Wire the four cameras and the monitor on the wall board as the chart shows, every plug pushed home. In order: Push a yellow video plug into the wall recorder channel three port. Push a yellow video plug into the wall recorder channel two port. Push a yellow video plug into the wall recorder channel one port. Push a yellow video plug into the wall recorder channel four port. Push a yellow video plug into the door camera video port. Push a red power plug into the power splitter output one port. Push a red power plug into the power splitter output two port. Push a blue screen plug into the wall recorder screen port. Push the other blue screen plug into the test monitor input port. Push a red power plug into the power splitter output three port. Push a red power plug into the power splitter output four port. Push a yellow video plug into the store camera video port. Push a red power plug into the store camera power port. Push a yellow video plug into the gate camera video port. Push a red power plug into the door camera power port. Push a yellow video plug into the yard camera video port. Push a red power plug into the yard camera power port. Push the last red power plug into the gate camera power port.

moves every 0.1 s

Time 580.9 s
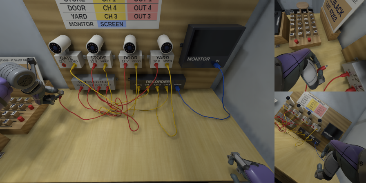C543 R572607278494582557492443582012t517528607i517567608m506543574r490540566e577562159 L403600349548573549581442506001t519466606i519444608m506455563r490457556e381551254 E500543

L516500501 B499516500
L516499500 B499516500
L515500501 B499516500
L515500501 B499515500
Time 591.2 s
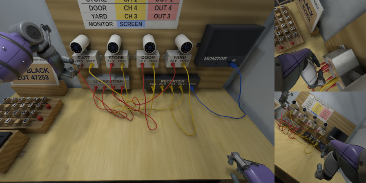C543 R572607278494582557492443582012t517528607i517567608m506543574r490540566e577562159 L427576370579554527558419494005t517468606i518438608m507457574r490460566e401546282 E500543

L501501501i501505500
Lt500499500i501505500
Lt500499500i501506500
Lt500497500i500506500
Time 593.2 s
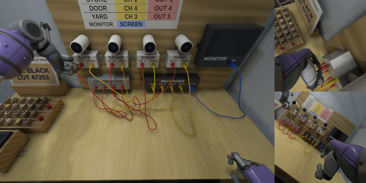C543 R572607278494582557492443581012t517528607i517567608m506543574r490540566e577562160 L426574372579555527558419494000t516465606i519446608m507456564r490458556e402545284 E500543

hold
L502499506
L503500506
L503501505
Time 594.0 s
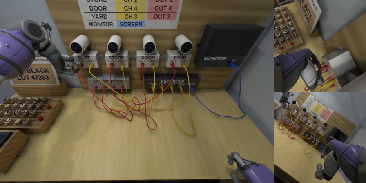C543 R572607278494582557492443581012t517528607i517567608m506543574r490540566e577562160 L427574372579554527558419494000t515465606i519446608m507456563r490457556e403545284 E500543

L502499507
hold
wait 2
Lt505484491i503516489m500499500
Lt506482489i504518487
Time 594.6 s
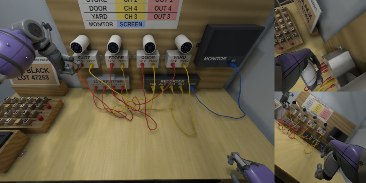C543 R572607278494582557492443581012t517528607i517567608m506543574r490540566e577562160 L427574373579554527558419494000t514465606i519446608m507455563r490457556e403545285 E500543

L502499508
L502499509
L502498510
L503498510
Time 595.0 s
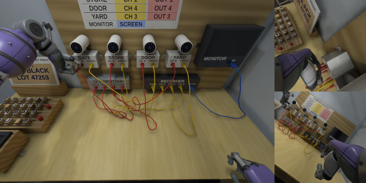C543 R572607278494582557492443581012t517528607i517567608m506543574r490540566e577562160 L427574374579555527558419495000t513464605i519446608m507455563r490457556e404544285 E500543

hold
hold
L503498508
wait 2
L502499504t506485492i503515490m500500501
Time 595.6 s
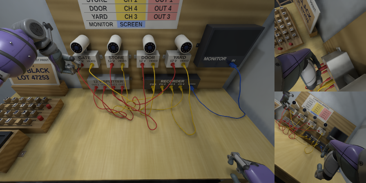C543 R572607278494582557492442581012t517528607i517567608m506543574r490540566e577562160 L427574374579555527558419495000t512464605i519446608m507455563r490457556e405544286 E500543

L500500501500500500500t504498499i500500497m500499503r500501504
L500500501t503513502i498483500m500503507r500500507
L499499501t503519502i497477500m500502509r500502509
L494497498t502519500i497478500m500501508
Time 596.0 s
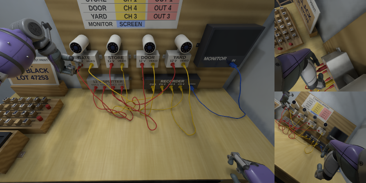C543 R572607278494582557492443582012t517528607i517567608m506543574r490540566e577562159 L426574374579555528558419495015t515474607i517432608m507457569r490458563e404544285 E500543

L489492492t501511500i499489500
L486486485t500503500i500497500
L486482479
L487478472i500501500
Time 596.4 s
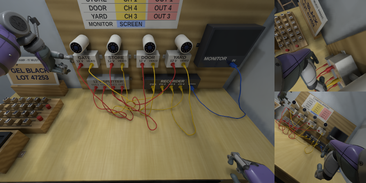C543 R572607278494582557492443582012t517528607i517567608m506543574r490540566e577562159 L420567366579555528558419495030t516484607i516422608m507456574r490460566e398543280 E500543

L490478465500502501500
L496485456500505502500
L501495450500507503500e470501462
L505503447500509503500
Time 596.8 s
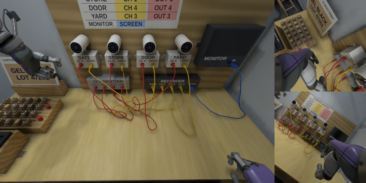C543 R572607278494582557492443582012t517528607i517567608m506543574r490540566e577562160 L419562346578558523561421490030t516484607i516422608m507456574r490460566e386544266 E500543

L508507446500510504500
L509509447501510504500
L509508452500510503500
L507506465500508502500
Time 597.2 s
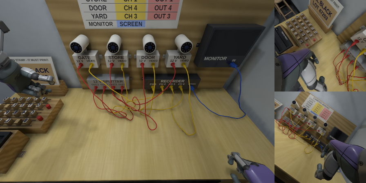C543 R572607278494582557492443582012t517528607i517567608m506543574r490540566e577562160 L423566324577562512563425480030t516484607i516422608m507456574r490460566e376541248 E500543

L504504478500505502500
L502502489
L501501495
L500501498
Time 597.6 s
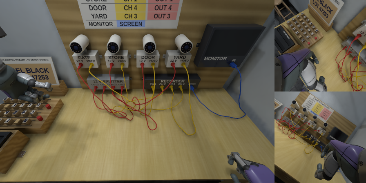C543 R572607278494582557492443582012t517528607i517567608m506543574r490540566e577562159 L424567320577563510564426478030t516484607i516422608m507456574r490460566e374539242 E500543

hold
hold
hold
hold
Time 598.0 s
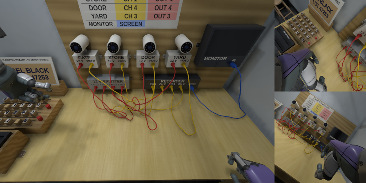C543 R572607278494582557492443582012t517528607i517567608m506543574r490540566e577562159 L424567319577563510564426479030t516484607i516422608m507456574r490460566e374539242 E500543

hold
hold
hold
hold
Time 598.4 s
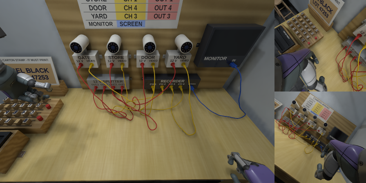C543 R572607278494582557492443582012t517528607i517567608m506543574r490540566e577562159 L424567319577563510564426479030t516484607i516422608m507456574r490460566e374539242 E500543

done
